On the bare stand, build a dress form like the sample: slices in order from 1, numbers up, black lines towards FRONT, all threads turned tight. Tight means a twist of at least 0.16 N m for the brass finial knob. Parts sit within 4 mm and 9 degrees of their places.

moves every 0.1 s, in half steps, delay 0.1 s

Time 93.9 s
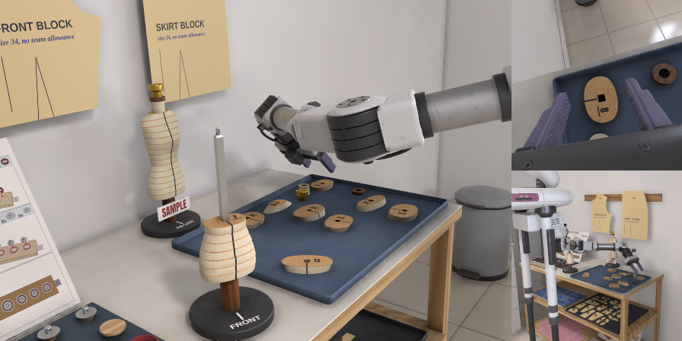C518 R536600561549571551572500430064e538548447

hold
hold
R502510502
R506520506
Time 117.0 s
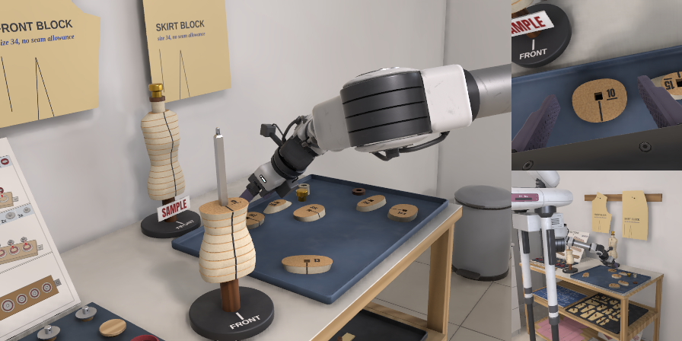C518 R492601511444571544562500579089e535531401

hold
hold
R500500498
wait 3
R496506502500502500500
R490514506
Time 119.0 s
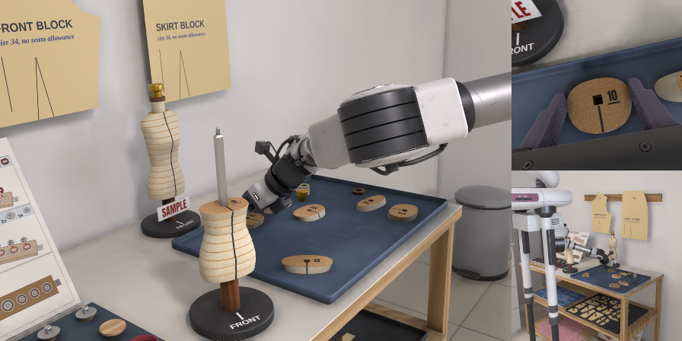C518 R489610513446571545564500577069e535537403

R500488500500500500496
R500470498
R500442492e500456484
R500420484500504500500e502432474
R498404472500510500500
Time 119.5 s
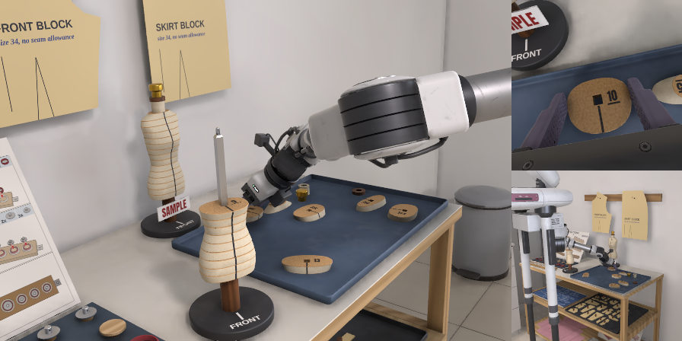C518 R489602512446571545564500577068e535528400

R498400460500516500500
R496398454500520500500e529398444
R499400448500520498500e537392448
R497402446500520498500e545398446
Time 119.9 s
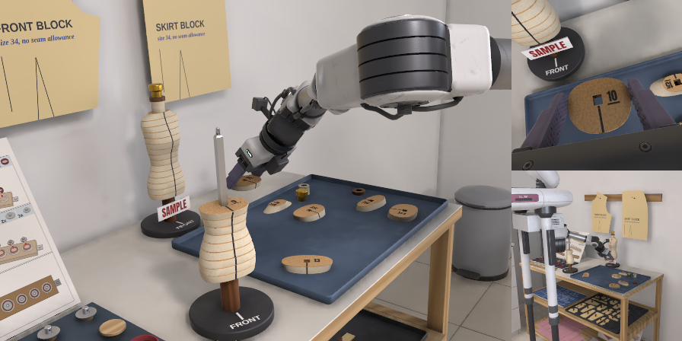C518 R488581503451571551572500569068e541508389

R497404442500520500500e547438438
R497406438500520500500e549460434
R497410434500520500500
R497412432500520500500
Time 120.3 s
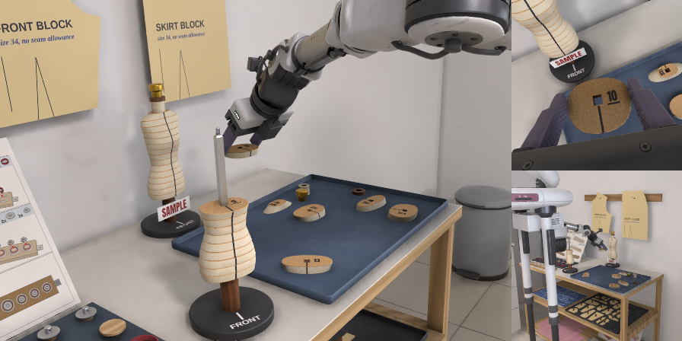C518 R488561490459571557581500559068e551497376

R497416428500518498500
R495420422500514498500
R493424418500510500500
R493430412
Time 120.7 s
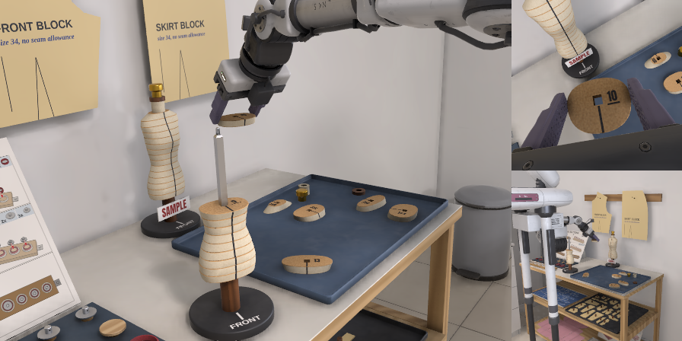C518 R487544475465571561587500549068e560499364

R493438404
R493450398
R493462394
R491478390
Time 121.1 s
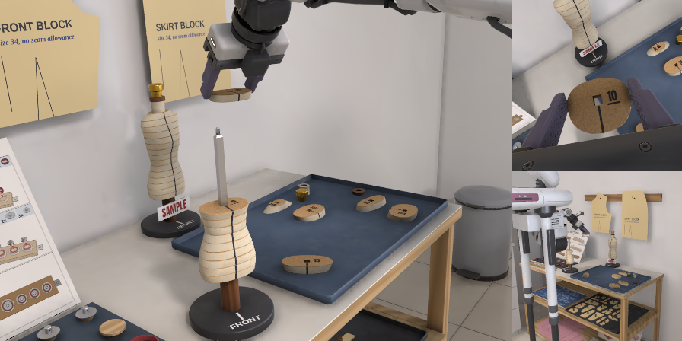C518 R486532455466571562588501548068e570502354

R491494390
R493510396
R495522410
R495522436500502500500
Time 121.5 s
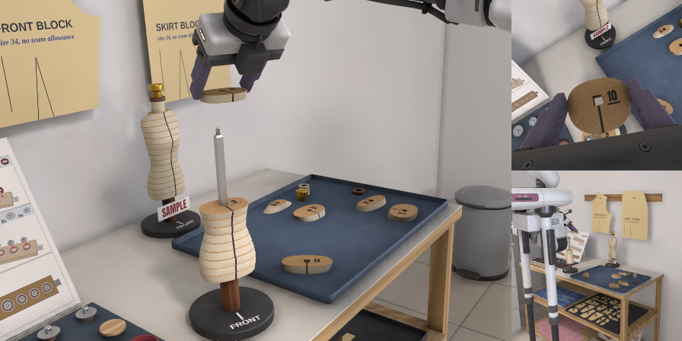C518 R485531432466571562587500548068e579509347

R496518460e510532488
R498510482e500522496
hold
hold
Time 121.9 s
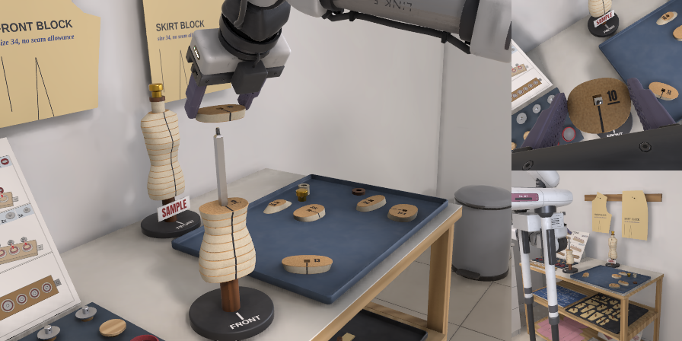C518 R484534425466571562588500548068e580514345

R500500500
R500502500
R496508502
R492516504500498500500
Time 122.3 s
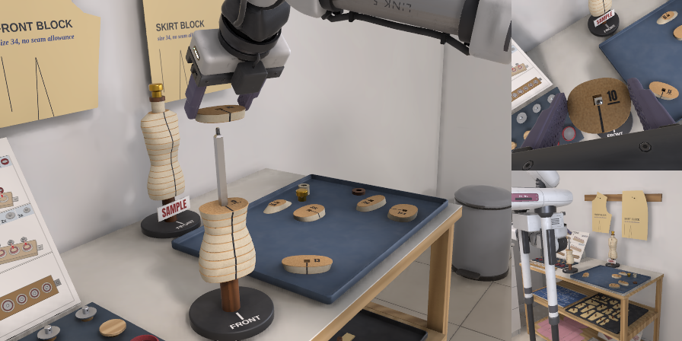C518 R484535425466571562588500548068e580514345

R494524502
R498528500
R500528500
R500530500
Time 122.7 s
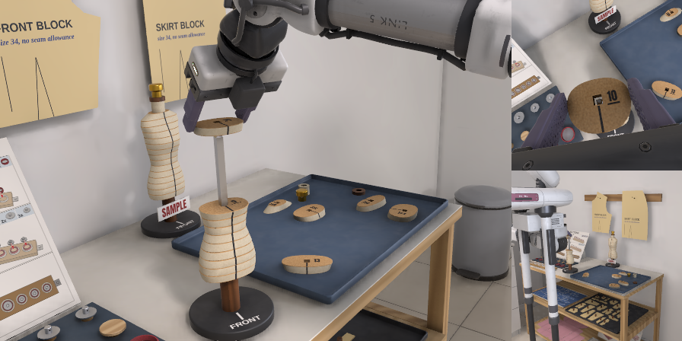C518 R483540426466571562588500548068e580516345

R500542498
R498560498e500558496
R498576500
R498582500e502576500
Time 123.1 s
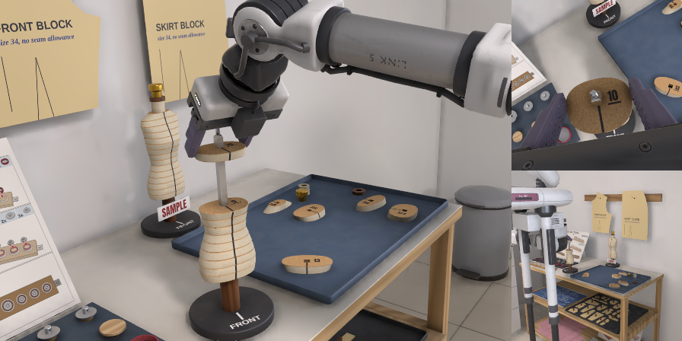C518 R483552426466571562588500548071e580526344

R498572498e500570504
R498556498500500500517e502556504
R498538498e502536504
R498528498e502532504
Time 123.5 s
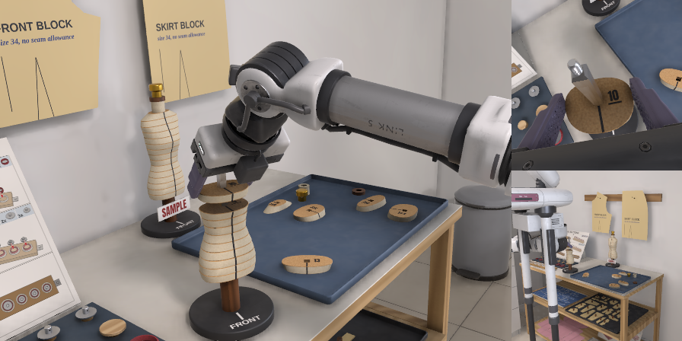C518 R483564426466571562588500548075e580538345

R500514498
hold
hold
hold
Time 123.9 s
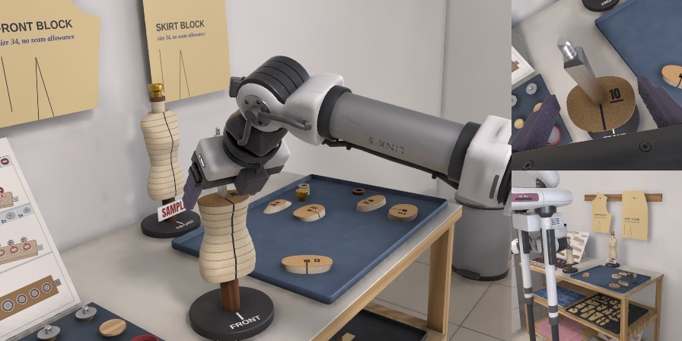C518 R483566426466571562588500548089e580540345

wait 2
Re496518506
Re496544512
Re492566522
Re490572528
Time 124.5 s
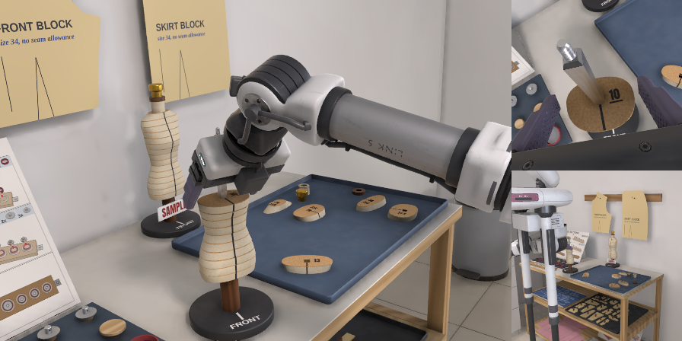C518 R483565426466571562588500548089e579548348

R500502500e488570532
Re488566536
Re488564540
Re486560542
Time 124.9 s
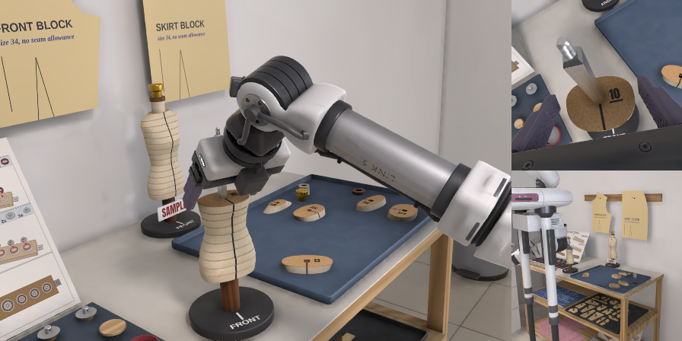C518 R483565426466571562588500548089e577562355

R502496496e490544532
R506488488e498516512
R520472476e510496490
R542458464500502500500
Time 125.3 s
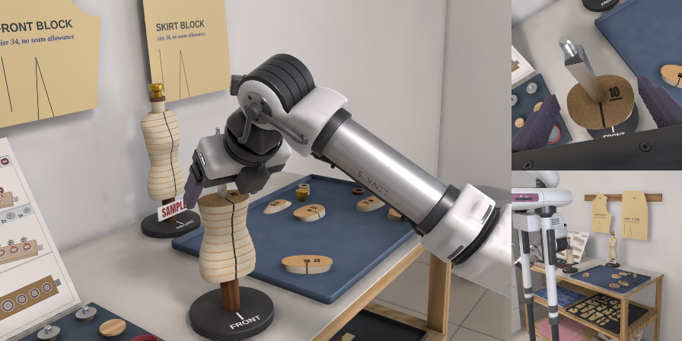C518 R484564424466571562588500548089e577567358

R568460475500508500500
R594476499500514500500
R608498527500520500500e534548512
R608512545500526498500e524568534
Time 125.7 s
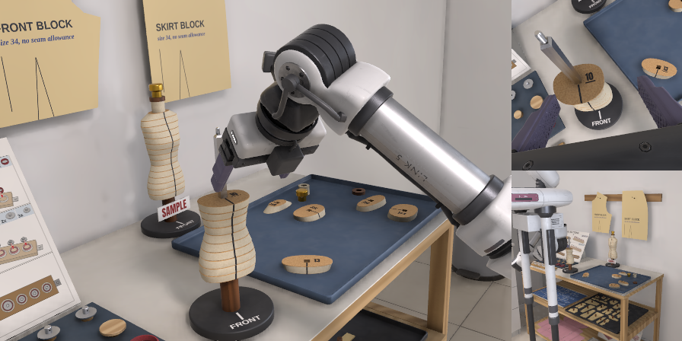C518 R500557421469571564590501543089e585571355

R601522559500528498496e518562538
R597526567500530498500e518548528
R593530573500530498493
R589534577500532498500
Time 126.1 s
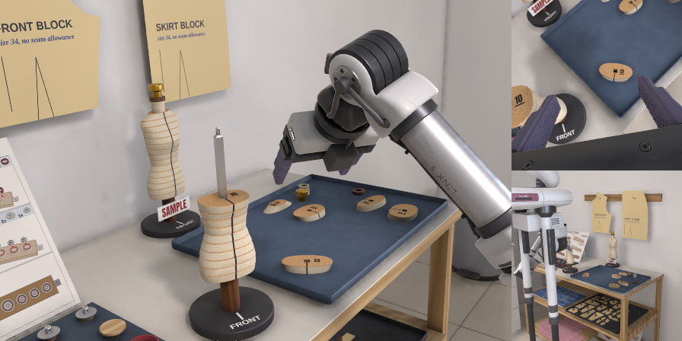C518 R521561434483571569597500524089e588582362

R583534581500530500500
R577536585500530500497e506512510
R573536587500530498493e498506506
R569538587500530498500
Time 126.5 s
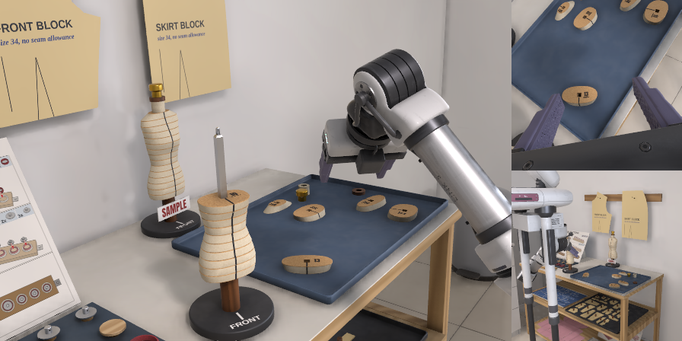C518 R538568451498571570600501503074e590587366

R567538591500530500500
R563540593500528500500
R559542591500528500500
R555542593500528498500
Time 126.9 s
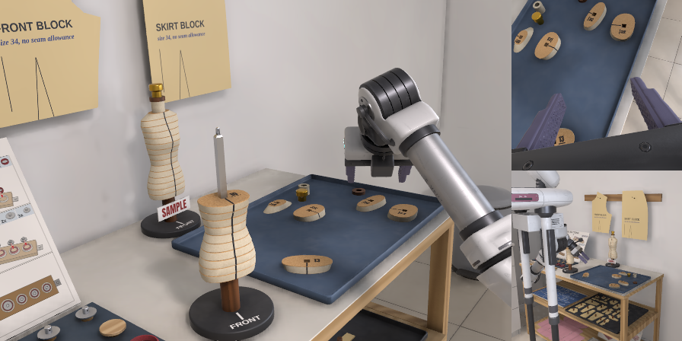C518 R551576470513571569598500482075e585591374

R551542593500528498500
R549546593500528500500e467516556
R547548592502528500500
R547550592502526500500
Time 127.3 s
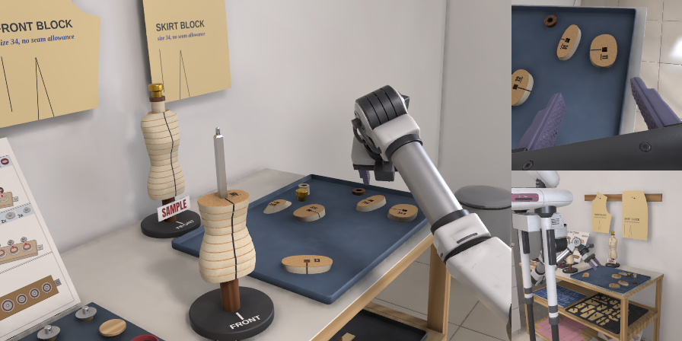C518 R562586490527571565592500462075e578594385

R543554586500520500500
R539556576500514500500
R531550558500508500500e504520538
R522536536
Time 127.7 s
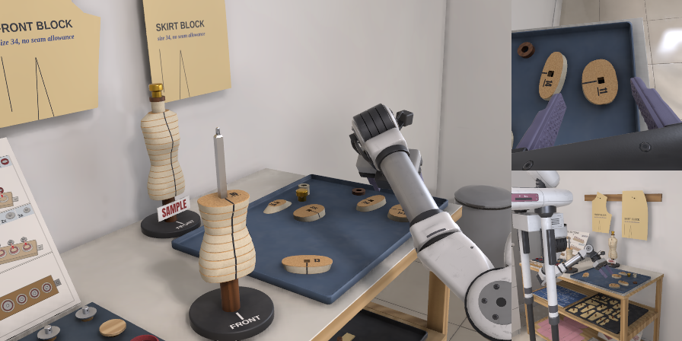C518 R571597507536571561586499449075e574597396

R512522516
hold
hold
hold
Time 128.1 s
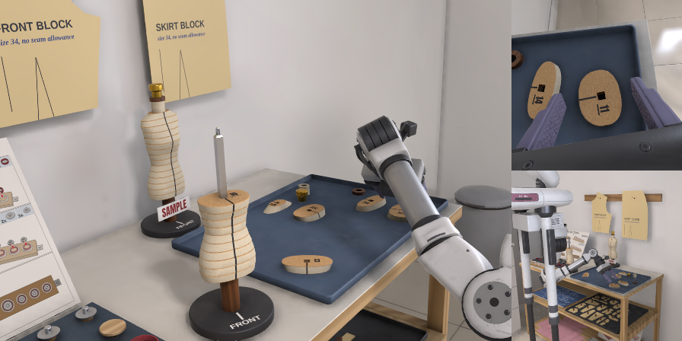C518 R574601510536571560586499449075e575598397

hold
Re478478484
R498500502e454454468
Re444440463
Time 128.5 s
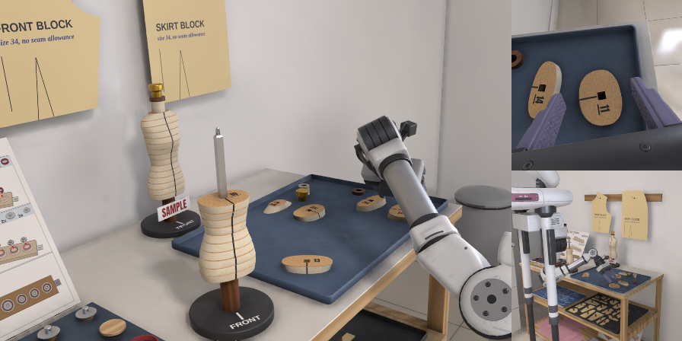C518 R573601510536571560586500449075e571593394

Re446438465
R500498500e448434469
Re450430473
Re452428478
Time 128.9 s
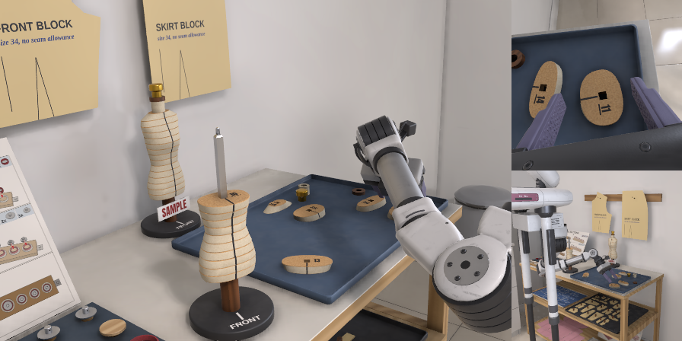C518 R573601510536571560586500449075e560579387

Re452426484
Re454422488
R500498502e458422492
Re462422498
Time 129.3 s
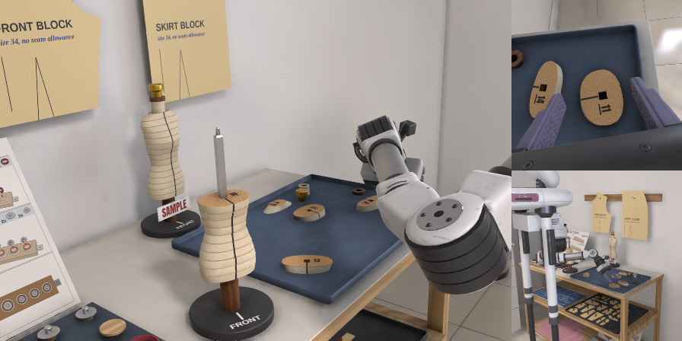C518 R573601510537571560586499449075e550563385

Re464418502
Re470426504
hold
hold
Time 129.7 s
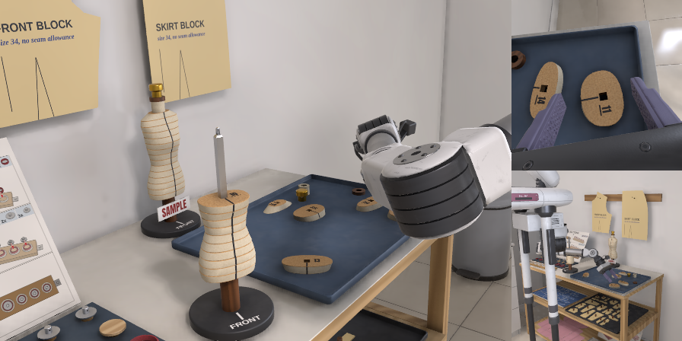C518 R573601510537571560586499449075e544550386

hold
R502506504502500502500
R504516508
R506528512500502500500
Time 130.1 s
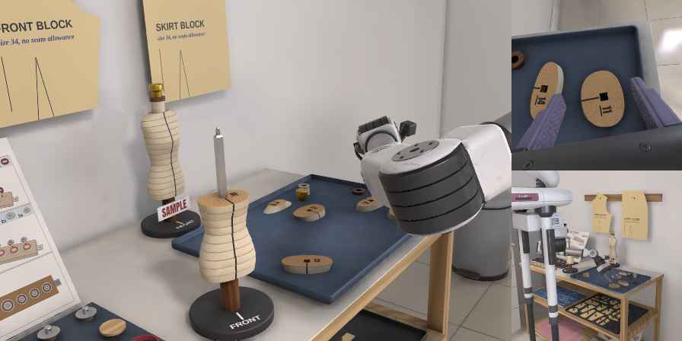C518 R574602511536571561586500449075e544551386

R506536514500504500500
R504534510
R502526504500500500477
R500514500
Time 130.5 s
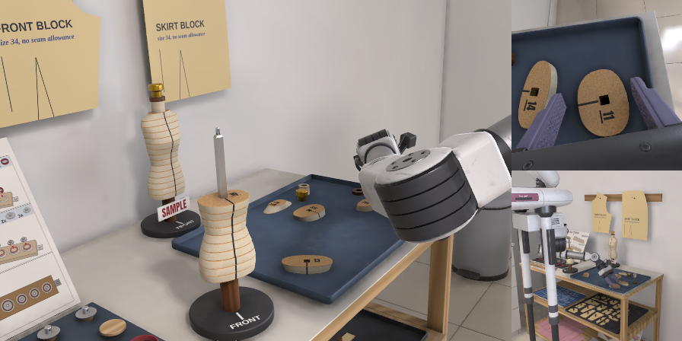C518 R575609513537571560585500447075e544554389

R498510500
hold
R500502500
hold
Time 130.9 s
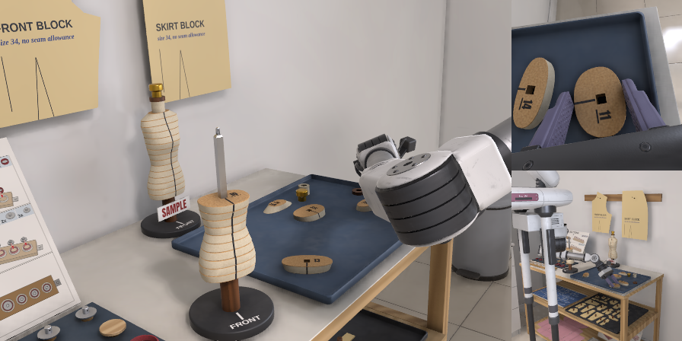C518 R575610513537570560585500447055e544555389

hold
hold
R500502500500500502496
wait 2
R500490500
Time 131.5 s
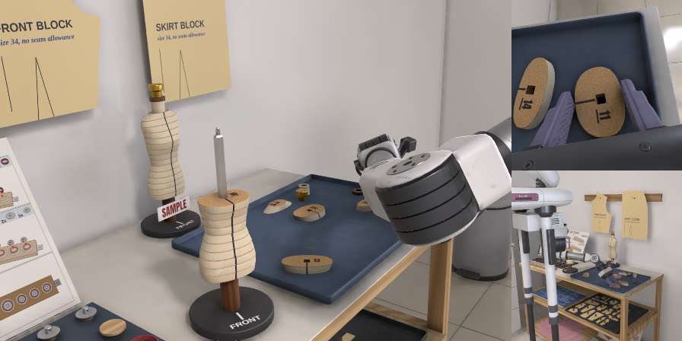C518 R575610513537571561585501447054e544555389

R498472500
R486446502500498500500
R470428502500494500500
R448418497500484500500
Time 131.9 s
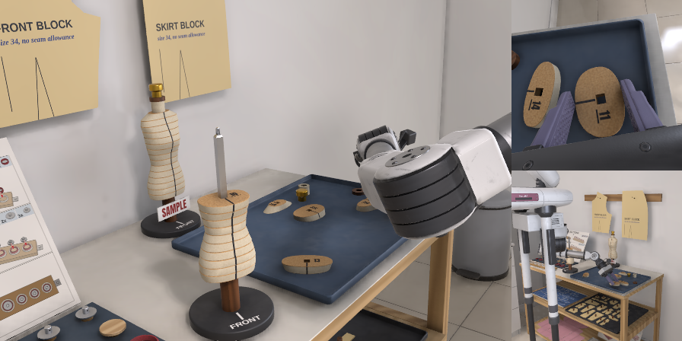C518 R572602513536571561586501449054e543549388

R436418497502472500500
R436426495502464498500
R442438493500462500500
R446446491500462500500
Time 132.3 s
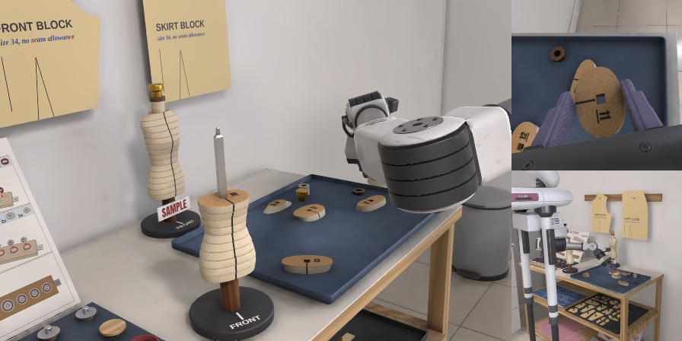C518 R560586512523570567594500467054e543540382

R448448489500462500500
R448448487502460500500
R448450485500460500500
R450452483500460500500
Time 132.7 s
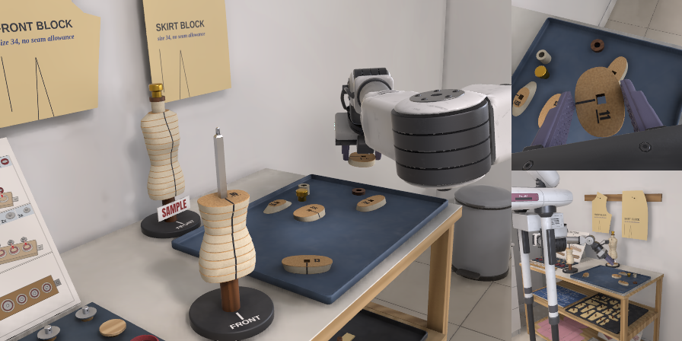C518 R549575510503570571600500495054e545532378

R450452481500462500500
R450452479500462500500
R448452475500460500500e506484490
R450454473500460500500e504482490
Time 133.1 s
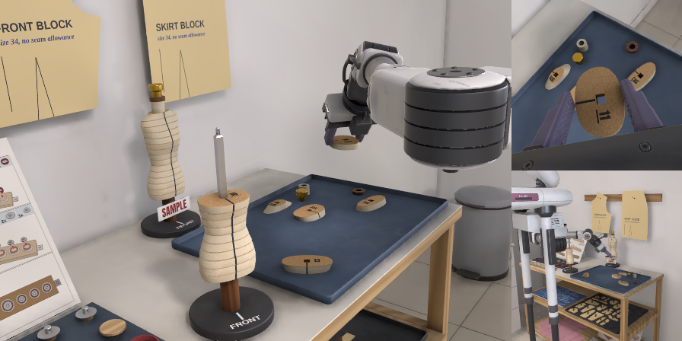C518 R538565506484571569597500523054e547527375

R452454472500460500500
R452454470500462502500
R452456468500462502500
R452456466500460500500
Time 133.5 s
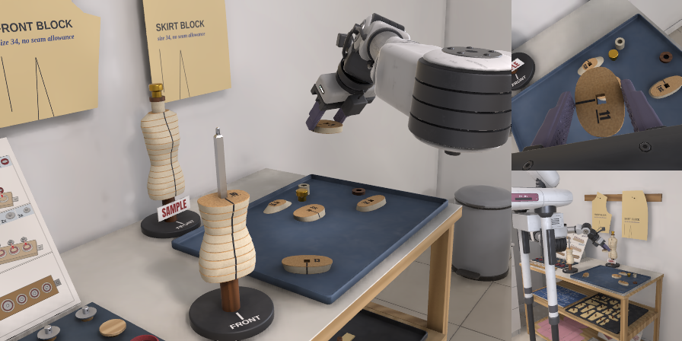C518 R528556499465570562587500549054e548522373

R454458462500460500500
R454460460500462500500
R456462458500462500500
R456464454500460500500
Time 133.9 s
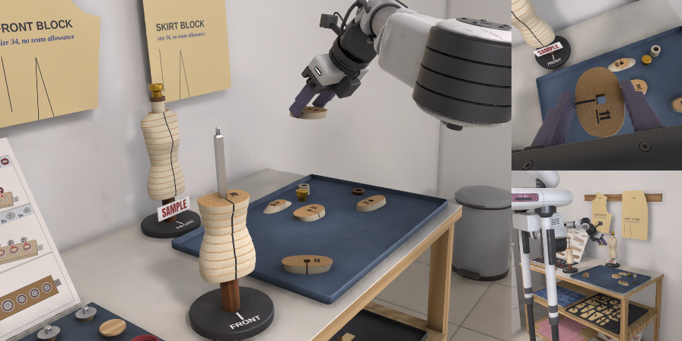C518 R518547491449570550570499572054e549515372

R458464452500460500500
R461466450500460500500
R463470448498462500500
R463472444498462500500
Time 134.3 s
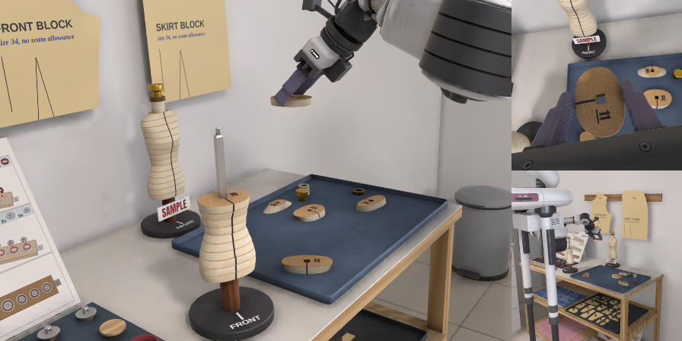C518 R510540481437570533546499589054e551509372

R465472442500460500500
R467476440500460502500
R469480438500460500500
R471482436500462500500
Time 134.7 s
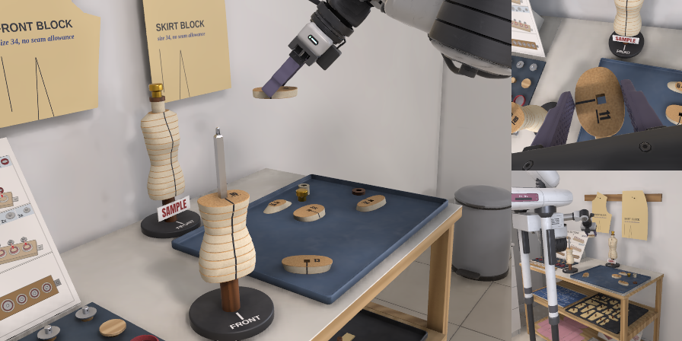C518 R503534468430570514520499598054e553503371

R471484436500462500500
R473486434498460500500
R475490432498460500500
R477494432500460500500
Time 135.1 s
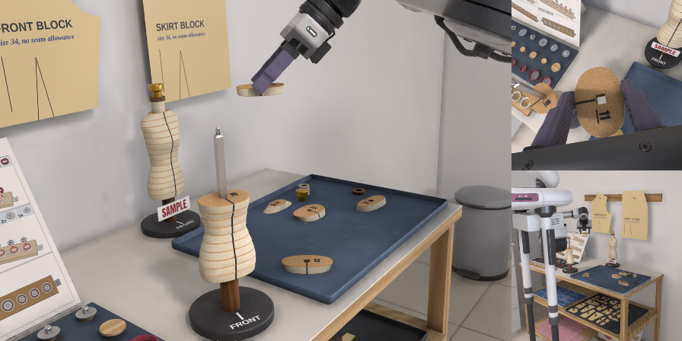C518 R497531454429571494491499600054e555499370

R475498430500460500500
R473502422500462500500
R469508414500464500500
R465516412500470500500
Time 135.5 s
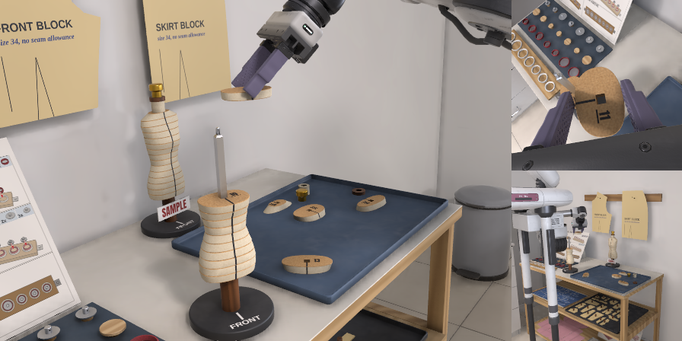C518 R491531438434571475464499593054e558498367

R465522420498478500500
R471520442
R480514466500496500500
R490508486
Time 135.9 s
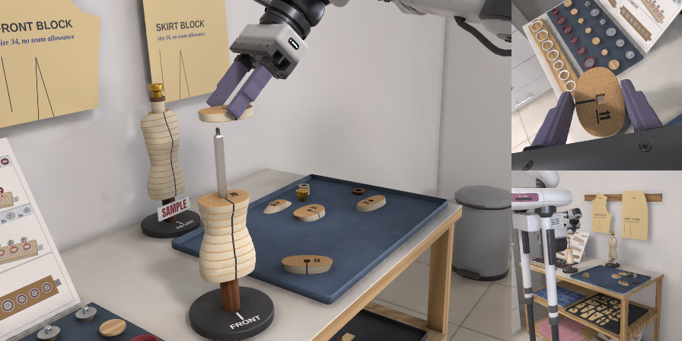C518 R485535424438571466452500588054e561501363

hold
hold
hold
hold
hold
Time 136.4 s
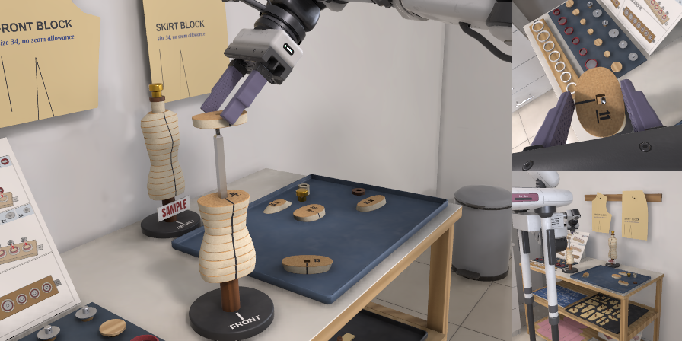C518 R484536423438571466452499588054e561501362

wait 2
R498508500
R494518500500498500500
R494524500
R496526500
R500534498
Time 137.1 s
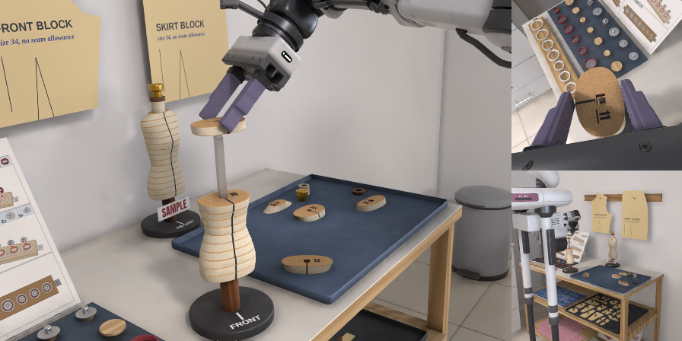C518 R483539423438571466451499587054e560503363

R500544498
R500562500
R500578500
R500572500
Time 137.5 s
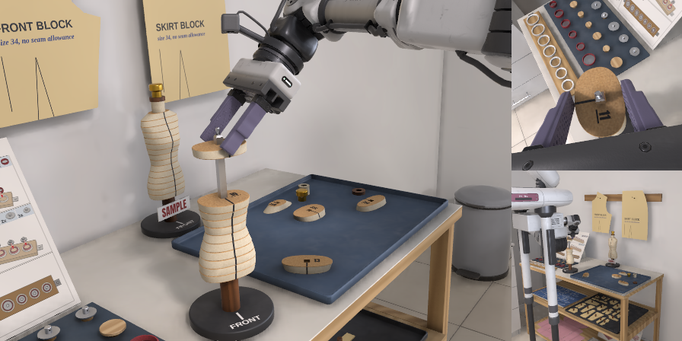C518 R483550423438571466451499587055e559509362

R500558500500500500519
R500540500
R500528500
R500514500
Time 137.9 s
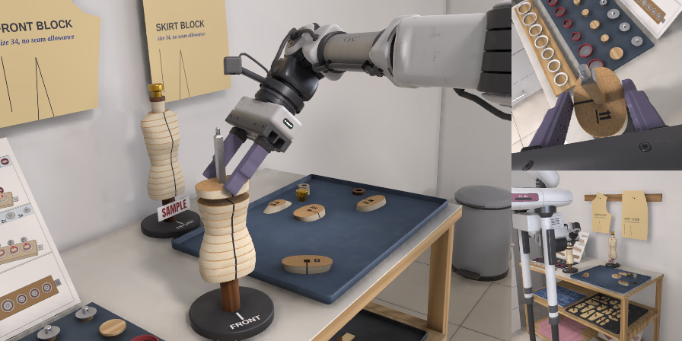C518 R483561423438571466451499587069e558514362

hold
hold
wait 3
R508492504
R518482512
